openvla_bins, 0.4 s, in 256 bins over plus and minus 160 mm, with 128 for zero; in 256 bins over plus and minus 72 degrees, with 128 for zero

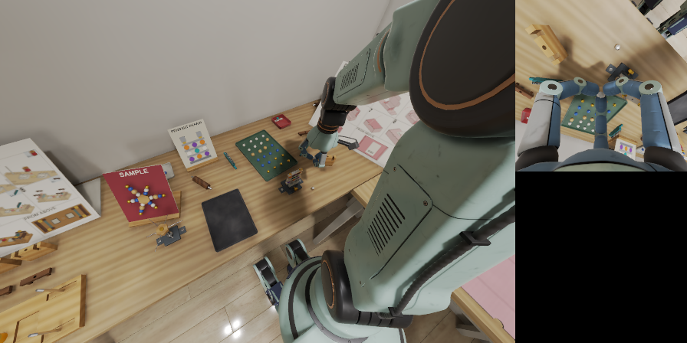R 202 -42 619, 1 57 82, -84 45 -30, 9, tips 0 -12 132, 11 6 132, -11 7 132. Base. Head -28 55. Camera 605, 0 -57 -82

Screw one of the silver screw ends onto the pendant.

105 135 117 129 107 99 0 128 128 128 128 128 128 128 128 128 128 128 128 128 128
